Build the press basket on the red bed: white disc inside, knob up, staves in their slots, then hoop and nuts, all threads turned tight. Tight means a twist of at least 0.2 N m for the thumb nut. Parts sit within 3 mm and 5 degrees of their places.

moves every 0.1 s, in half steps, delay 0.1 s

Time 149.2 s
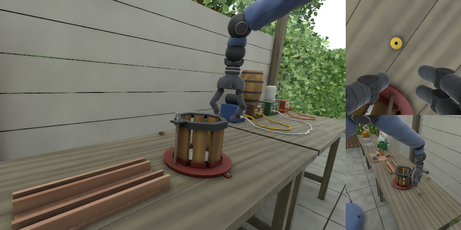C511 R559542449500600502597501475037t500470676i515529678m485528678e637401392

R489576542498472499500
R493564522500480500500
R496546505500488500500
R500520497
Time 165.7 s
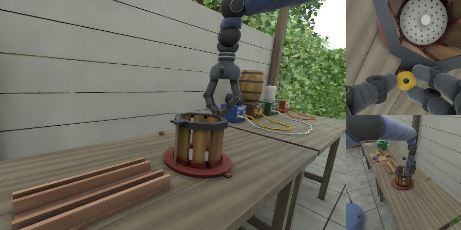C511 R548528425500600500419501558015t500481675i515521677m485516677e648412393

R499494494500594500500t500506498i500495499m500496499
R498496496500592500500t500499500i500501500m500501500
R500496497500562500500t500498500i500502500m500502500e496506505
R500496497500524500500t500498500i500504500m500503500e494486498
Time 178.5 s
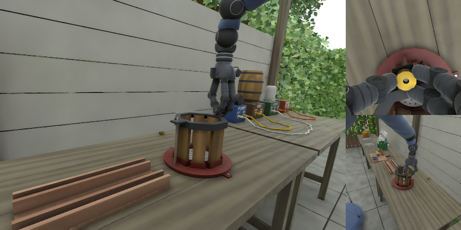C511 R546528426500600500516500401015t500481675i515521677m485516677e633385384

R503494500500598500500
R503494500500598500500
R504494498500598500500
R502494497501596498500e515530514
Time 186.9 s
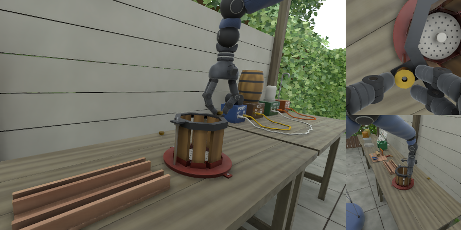C511 R547528426501600500405500470025t500476676i515526678m485522677e640395388

R498498499500406500500
R498496499500404500500t500498500i500499500m500502500e476472492
R498496499502404501500t500497501m500503500
R498496496500402500500i500501500
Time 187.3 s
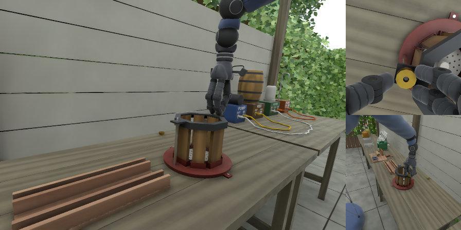C511 R546528426501600500450501414027t500475676i515525678m485524678e635389385

R499496494500402500500
R498496496500402500500e473472490
R498496496500402500500t500499500
R499496494500402500500
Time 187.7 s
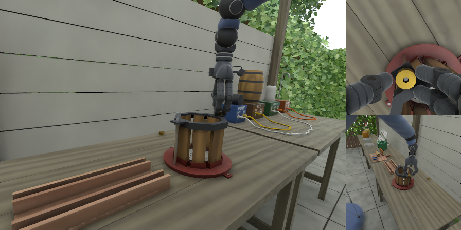C511 R546528425501600500523500403030t500473676i515525678m485525678e629381382

R500496493499402502500
R502496494499402502500t500503500i500498500m500498500e471472488
R501496496502402501500t500504500i500496500m500496500
R500496493502402501500t500504500
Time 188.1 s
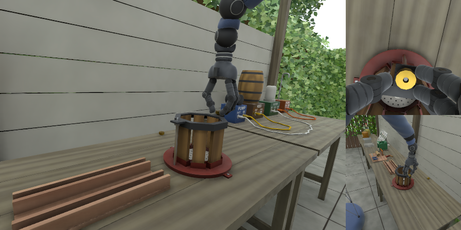C511 R546528425501600500584499445026t500475676i515524678m485524678e623374379

R502496494500434500500t500504500i500496500m500496500
R502496497500472500500t500504500i500501500m500496500
Rt500504500
Rt500499500m500496500
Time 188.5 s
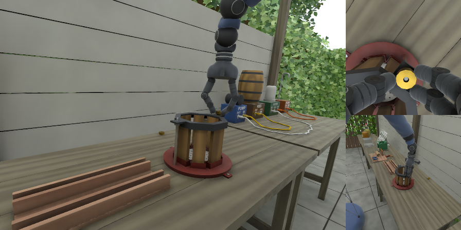C511 R546528424501600500596499474021t500479677i515525678m485520678e620371377

Rt500506498i500494499m500496499
Rt500517493i500485496m500488496
Rt500520491i500484494m500486494
Rt500520492i500484495m500486495
R504496498
Rt500519492i500484495
Rt500522490i500482494m500485494
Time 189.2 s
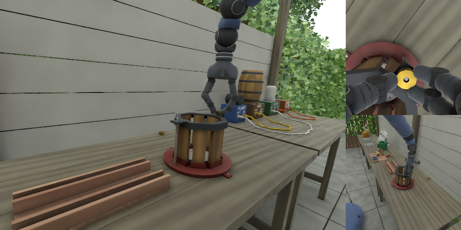C511 R546528424501600500596499473016t500481676i515522678m485517677e620371377

Rt500525488i500480492m500483493
R501496498500512500500t500527487i500478492m500481492
R503496500500546500500
R504496501500576500500m500483493
R504496501500588500500i500478491e523532520
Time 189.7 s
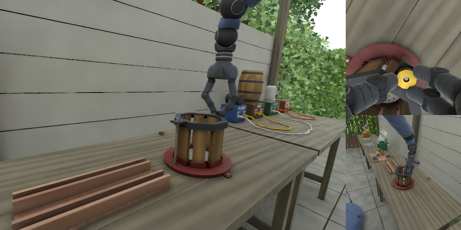C511 R545528425501600500587499451015t500481676i515522678m485515677e624375379

R504496501500588500500
R504496501500588500500
R504496501500586500500
R504496498500568500500
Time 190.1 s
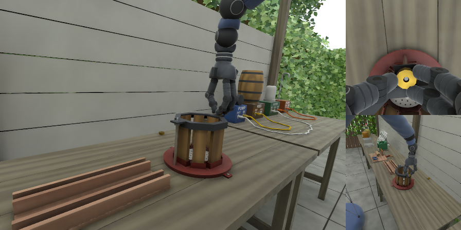C511 R546528425500600500538500408015t500481676i515522678m485515677e630381382

R504496498501552498500
R504496498501548498500
R504496498500546500500e506516509
R504496498500546500500
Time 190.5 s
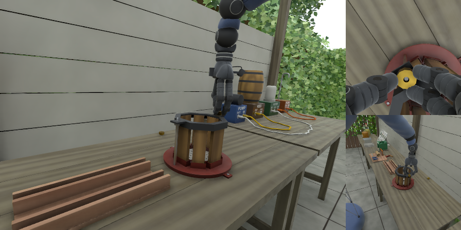C511 R546528426501600500498500400015t500481676i515522678m485515677e632384383

R505496496500546500500
R505496496500546500500
R505496496500546500500
R504496495500546500500
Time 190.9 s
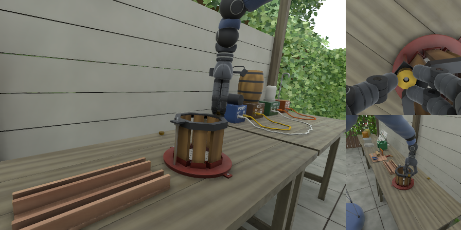C511 R546528426500600500464500407015t500481676i515522678m485515677e635388385

R504496495500546500500
R504496495500546500500
R504496495500540500500
R502496497500524500500
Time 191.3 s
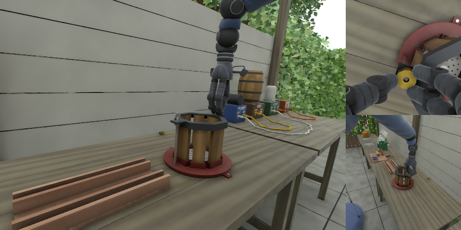C511 R547528426500600500435500424014t500482676i515521678m485516677e638391386

hold
R501496496
hold
R501496496500508500500
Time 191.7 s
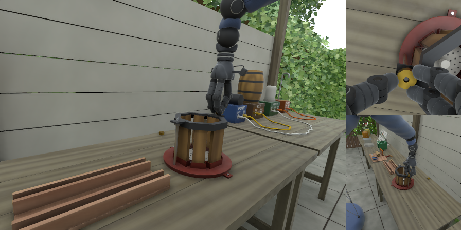C511 R547528426501600500430501428014t500482676i515521678m485516677e638391386

R502496497500524500500
R502496497500540500500
R504496495500546500500
R502496497500542500500e504514508
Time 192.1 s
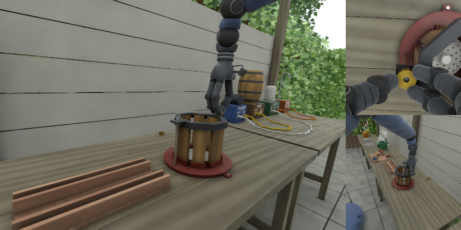C511 R547528426501600500417501444014t500482676i515521678m485516677e639394387

R501496496499524502500
hold
R500498497500504500500
hold
